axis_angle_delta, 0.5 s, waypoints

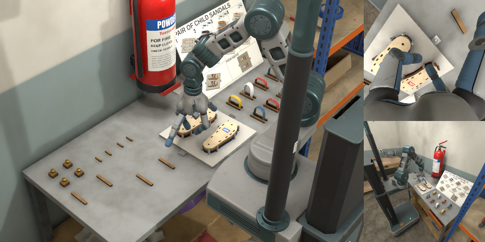R 403 -41 83, 0 0 -100, 100 4 0, 17, tips 0 -19 154, 123 0 139, 0 17 154, -123 0 139. Base. Camera -504 1022 1263, 52 -58 -63, -74 -67 0

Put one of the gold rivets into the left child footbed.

position: 11.0 15.9 1.2; rotation: 0.08 0.08 -0.99 1.0; gripper: 2.7; thumb: 0.0 -0.4 0.3; index: 0.1 0.0 -0.1; middle: 0.0 0.6 0.4; ring: -0.2 0.0 0.0
base: 0.0 0.0 0.0
